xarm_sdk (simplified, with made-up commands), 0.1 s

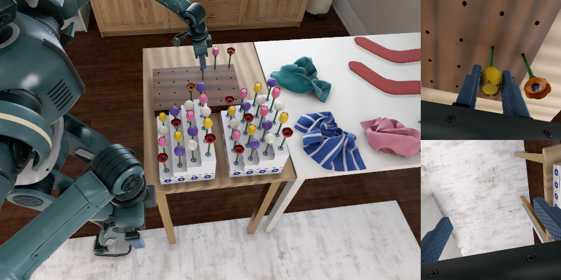R 314 -363 318, 0 0 -100, 0 100 0, 110. L 519 299 138, 15 0 -99, -2 100 -1, 27. Base. Camera 418 -599 945, 9 55 -83, 99 -11 3
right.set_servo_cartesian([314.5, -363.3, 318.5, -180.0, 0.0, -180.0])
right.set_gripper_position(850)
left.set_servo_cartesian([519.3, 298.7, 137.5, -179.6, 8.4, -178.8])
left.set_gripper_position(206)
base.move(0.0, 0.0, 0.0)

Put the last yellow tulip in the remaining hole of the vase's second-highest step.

left.set_servo_cartesian([519.3, 298.7, 141.5, -179.5, 8.4, -178.8])
left.set_gripper_position(154)
base.move(0.0, 0.2, 0.0)
